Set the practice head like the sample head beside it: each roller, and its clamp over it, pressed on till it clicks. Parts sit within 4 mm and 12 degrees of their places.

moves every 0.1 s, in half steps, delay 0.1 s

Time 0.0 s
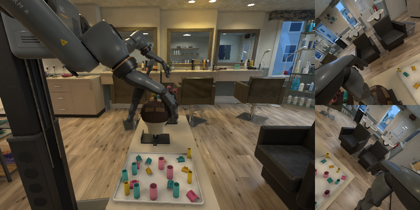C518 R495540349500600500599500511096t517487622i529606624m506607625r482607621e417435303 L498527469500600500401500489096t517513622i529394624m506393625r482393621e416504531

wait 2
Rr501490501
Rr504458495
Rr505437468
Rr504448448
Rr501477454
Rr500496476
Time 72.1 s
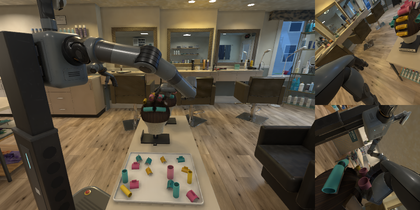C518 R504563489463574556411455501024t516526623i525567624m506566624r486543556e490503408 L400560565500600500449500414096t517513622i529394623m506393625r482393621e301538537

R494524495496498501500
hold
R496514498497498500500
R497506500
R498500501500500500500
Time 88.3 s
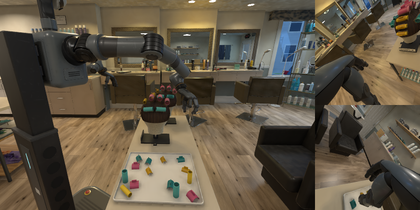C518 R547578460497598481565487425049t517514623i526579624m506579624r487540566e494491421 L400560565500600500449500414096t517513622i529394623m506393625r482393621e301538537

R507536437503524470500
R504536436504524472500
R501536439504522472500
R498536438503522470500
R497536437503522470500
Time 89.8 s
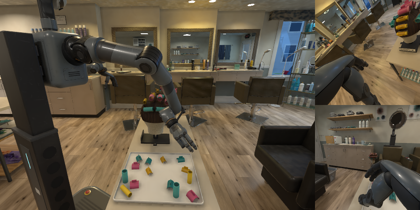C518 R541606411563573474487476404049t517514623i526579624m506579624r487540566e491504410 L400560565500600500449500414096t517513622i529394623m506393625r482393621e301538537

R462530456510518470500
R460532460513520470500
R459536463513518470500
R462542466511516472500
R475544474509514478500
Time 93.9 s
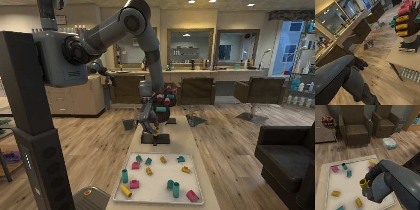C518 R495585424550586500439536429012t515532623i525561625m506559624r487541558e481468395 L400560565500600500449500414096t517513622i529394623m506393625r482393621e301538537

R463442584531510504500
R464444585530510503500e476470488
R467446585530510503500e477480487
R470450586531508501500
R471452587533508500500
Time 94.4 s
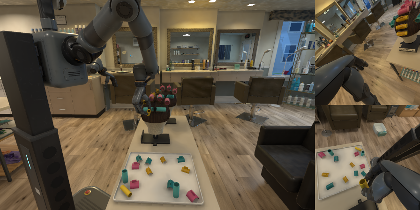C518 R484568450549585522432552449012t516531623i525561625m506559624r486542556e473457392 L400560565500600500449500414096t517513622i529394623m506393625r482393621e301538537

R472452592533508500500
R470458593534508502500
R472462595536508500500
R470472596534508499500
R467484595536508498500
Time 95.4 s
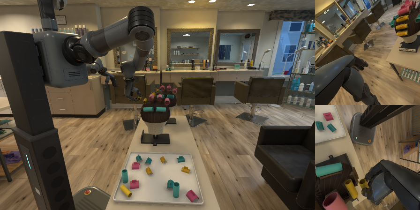C518 R466568492557557559429570500012t516531623i525561625m506559624r486542556e487476400 L401560565500600500449500414096t517513622i529394623m506393625r482393621e301538537

R503552485507500500500
R507528490503500500500
Rt506527489i498482493m500485492r500501500
Rt505521493i499485495m500488494
Rt505521493
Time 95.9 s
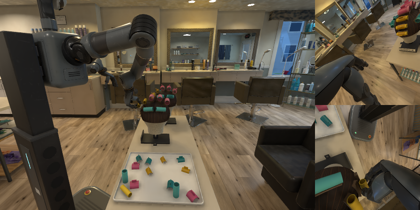C518 R466575490557555561429570504012t517531623i525561625m506559624r486543556e487479400 L400560565500600500449500414096t517513622i529394623m506393625r482393621e301538537

R500502500497500500500
R504504499492500499500m500489494
R507504502486500501500
R507504502
R510506500
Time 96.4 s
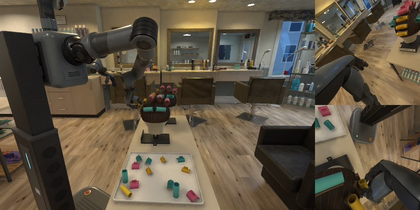C518 R467576490557559557429570499013t518530623i525561625m506558624r486543556e488481402 L400560565500600500449500414096t517513622i529394623m506393625r482393621e301538537

R513508497499502498500
R518506497
R518506497t503524492i499485494
R520508497499502498500t504527490i499483493m500487493
R525510496t505530488i498481492m500486492
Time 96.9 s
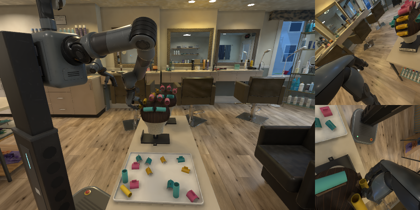C518 R469577490557559557429570499013t517530623i525561625m506558624r486543556e488481402 L399560565500600500449500414096t517513622i529394623m506393625r482393621e301538537

R529510495t505531487m500485492 L509500498
R529510495498504497500t504532486i499482493m500485493
Rm500485493
R519506498497502500500
R507502500498500501500
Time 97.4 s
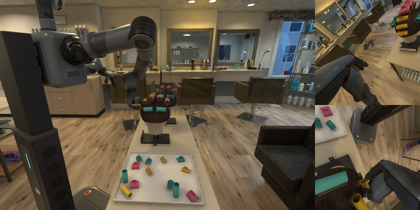C518 R469577490558559557429571499012t515532622i525562625m506560624r486543556e488481401 L399560565501600500449500414096t517513622i529394623m506393625r482393621e301538537

R500500500
R494498502
R494498502 L497500500
R496498501500498500500
hold
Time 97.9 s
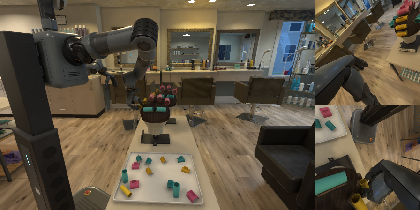C518 R469577490558559556429570499012t515532623i525562625m506559624r486543556e488482402 L401560565500600500448500414096t517513622i529394623m506393625r482393621e301538537

R496498501
Rt504524491i499486495m500489495 L498500501
R497500500t501509498i500495499m500496499
R498500501t500499500i500501500m500501500
Ri500501500m500502500
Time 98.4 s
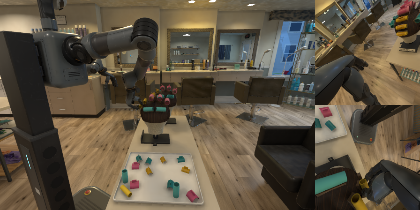C518 R469577490557559557429570499014t516530623i525562625m506559624r486543556e488481401 L401560565500600500449500414096t517513622i529394623m506393625r482393621e301538537

R496498501t500499500i500502500m500503500 L500500500
R480488500t500499500i500502500m500503500
R464478502497500500500t500496500i501506500m500507500r500499502
R446478508487500500500t500490500i501510499m500512500r500499505e516528531
R439486512476498501500t501485500i501514499m500516500r500499505e524554552
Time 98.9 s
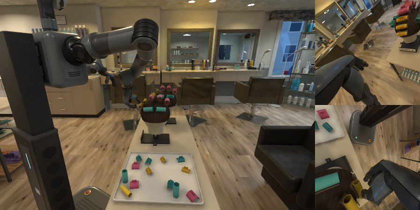C518 R461574491557562554429570495027t516525623i526569625m506567624r487542558e490484405 L400560565500600500449500414096t517513622i529394623m506393625r482393621e301538537

R442508499467496503500t501487500i501513499m500515500r500499505e523568560
R448532482464496502500r500499505
R460542458463498501500i500504500r500499504
R473542438463498501500r500499503 L500500497
R482540423464498502500
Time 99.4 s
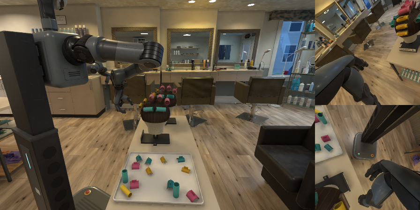C518 R449582482555577532428563470054t517512623i527582624m506582624r487541566e493501417 L400560565500600500449500414096t517513622i529394623m506393625r482393621e301538537

R486540415463500501500
R489540410463500501500
R492538410464498500500
R494536406465498497500
R497536407465498497500
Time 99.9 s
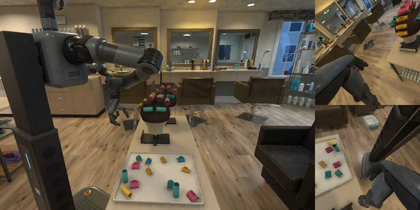C518 R446592459555583508429551451054t517512623i527582624m506582624r487540566e492505416 L401560565500600500449500414096t517513622i529394623m506393625r482393621e301538537

R498536406465498497500
R500536404465498497500e494520492
R501536406465498497500e494522495
R504536409464496495500
R506536412464496495500
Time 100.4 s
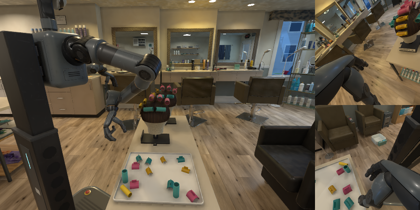C518 R447603429559578479433533433054t517512623i527582624m506582624r487540566e489513413 L401560565500600500449500414096t517513622i529394623m506393625r482393621e301538537

R507536417465496497500
R509538420465496497500
R511542426465496497500
R515544433463496498500
R518544444464496500500
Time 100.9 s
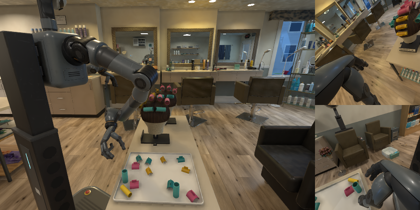C518 R450613409563566459437512424054t517512623i527582624m506582624r487540566e486522413 L400560565500600500449500414096t517513622i529394623m506393625r482393621e301538537

R517542457477496500500
R515536471490498500500
R509520486496500501500
hold
hold
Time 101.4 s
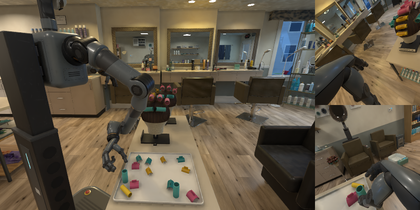C518 R454621400564559450438500421054t517512623i527582624m506582624r487540566e482530414 L400560565500600500449500414096t517513622i529394623m506393625r482393621e301538537

hold
R513520490t500504500i500497500m500497500
R525538481t500506500i500495500m500495500
R524540479i500495500
R518534484t500504500i500495500m500495500
R511522492t500503500i500495500m500495500
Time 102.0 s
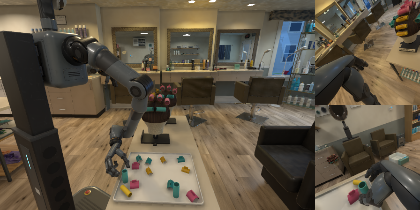C518 R458627397564559450438500422045t517516623i526578624m506578624r487540566e481532414 L400560565500600500449500414096t517513622i529394623m506393625r482393621e301538537

R505512496t500503500i500495500m500495500
Rt500503500i500496500m500495500
R500502500t500503500i500496500m500495500
Rt500503500i500496500m500495500
Rt500503500i500496500m500495500
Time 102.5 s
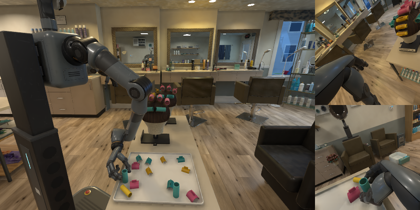C518 R459631395564559450438500421033t517521623i526571624m506570624r487540566e480534414 L400560565500600500449500414096t517513622i529394623m506393625r482393621e301538537

Rt500504500i500496500m500495500
Ri500496500m500495500
Rt500504500i500496500m500495500
R500494500t500504500i500496500m500495500
R500476500t500499500i500496500m500499500
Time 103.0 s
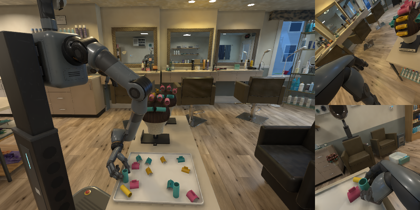C518 R459631395563559450438500421023t517525623i525565625m506563625r487540566e480534414 L400560565500600500449500414096t517513622i529394623m506393625r482393621e301538537

R500458503502500499500t500507498i500497499m500497498
R500448510512504496500t502523493i499491497m500490495r500500498
R500448520523508490500t504537486i499484494m500484492r500500497
R503454533529508488500t505538483i498481492m500483491
R504460545533510487500t505538483i498480492m500481490r500500497
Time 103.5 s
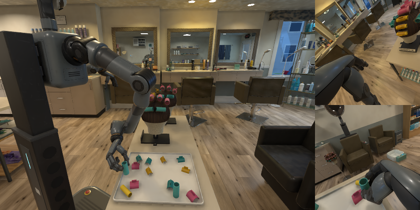C518 R459620398564561454436510424018t516528623i525563624m506561624r487540565e485523410 L400560565500600500449500414096t517513622i529394623m506393625r482393621e301538537

R504464555533512487500m500480490r500500497
R506468564534512489500i498479492
R507470572534512489500t507537484r500500497
R509470578534514489500
R511472587534514489500
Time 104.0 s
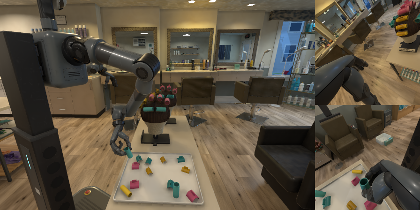C518 R461610417567567469431543442017t515529623i525563624m506561625r487540560e489508407 L400560565500600500449500414096t517513622i529394623m506393625r482393621e301538537

R513476593533514490500t508537483r500501498
R511482597533514490500
R510488596534512489500e507494522
R506492591535512486500r500501499
R502498584535512486500
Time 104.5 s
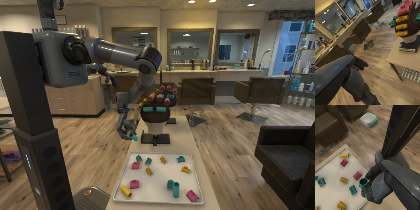C518 R463604441570568481430562465017t516529623i525563625m506561625r487541558e491505410 L401560565500600500449500414096t517513622i529394623m506393625r482393621e301538537

R494502575532512486500
R488502567533512485500
R479500561533512485500
R471498560533512485500
R465492562533514487500
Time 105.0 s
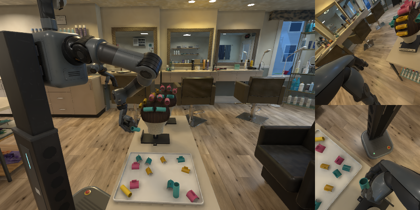C518 R461604463579561494439579500017t516529623i525563625m506561625r487542557e490513417 L401560565500600500449500414096t517513622i529394623m506393625r482393621e301538537

R461484570533514487500
R462472579532514489500
R466462587530514490500e490538556
R476454591526514491500
R489448594521516491500
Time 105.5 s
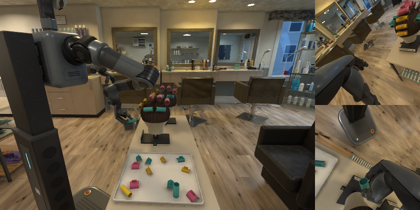C518 R451598482584554499449581530017t516529623i525563625m506561625r487542557e488523426 L400560565500600500449500414096t517513622i529394623m506393625r482393621e301538537

R503442593517518489500
R518440589514520489500
R536442580514524489500
R555446572513528487500
R572454558509530486500
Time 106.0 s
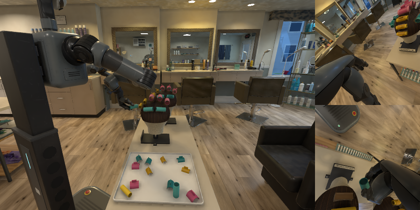C518 R456580509588546489466578553017t516529623i525563625m506561625r487542557e484526445 L400560565500600500449500414096t517513622i529394623m506393625r482393621e301538537

R581466544509532486500e505478524
R586478530507534487500
R585490518506534488500
R564508501504522492500
R544518489504508495500
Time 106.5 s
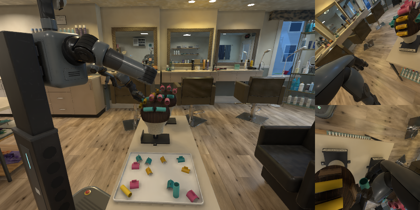C518 R478574518586537464494576565017t516529623i525563625m506561625r487542557e486522448 L400560565500600500449500414096t517513622i529394623m506393625r482393621e301538537

R522514489
hold
R499500498500500500500
hold
hold
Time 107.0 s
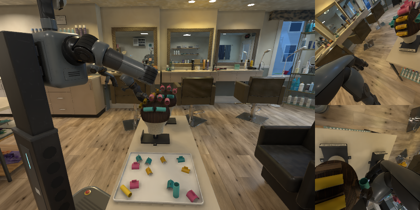C518 R482576516586536463497575565017t516529623i525563625m506561625r487542557e486522446 L400560565500600500449500414096t517513622i529394623m506393625r482393621e301538537

R502502496499500506500
R504506492497500510500
R504506489t508537483m500480489r500501499
R504506489500500503500
R505508486
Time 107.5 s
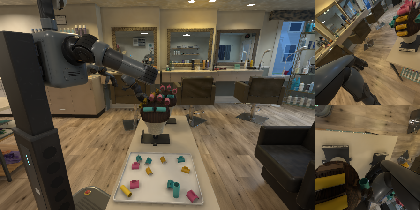C518 R482577514584539462493576564017t517529623i525564625m506561625r486542557e487522444 L401560565500600500449500414096t517513622i529394623m506393625r482393621e301538537

R505508484498502501500
R503508485497502500500
R505510484
R507512477497502500500 L505498496
R509514473
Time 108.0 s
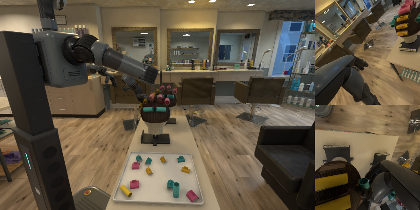C518 R483578513584539463493576565017t517528623i525563625m506561624r486543556e487522442 L400560565500600500449500414096t517513622i529394623m506393625r482393621e301538537

R509514473t505538483i498480492m500481490
R509514476
R506510485
R502504493498502501500
R502500499
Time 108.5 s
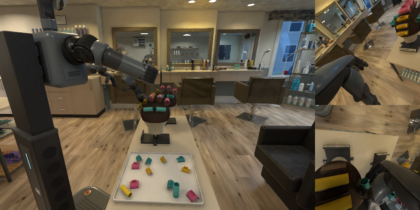C518 R483578513584539462494576565017t516529623i525564625m506561624r486543556e487522442 L400560565500600500449500414096t517513622i529394623m506393625r482393621e301538537

R500498503
R499498506500500500500 L499498498
R500498503
R498498501 L497500500
R498498504 L496500501
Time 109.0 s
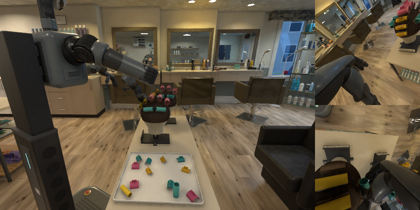C518 R483577513584539462494576565017t516529623i525564625m506561625r486543556e487522443 L401560565500600500448500414096t517513622i529394623m506393625r482393621e301538537

hold
R497498502500498500500t503529489i499484495m500485493
R498500501t501510497i500495498m500495498
R498500501t500499500i500501500m500501500 L501502502
Rt500499500i500501500m500502500
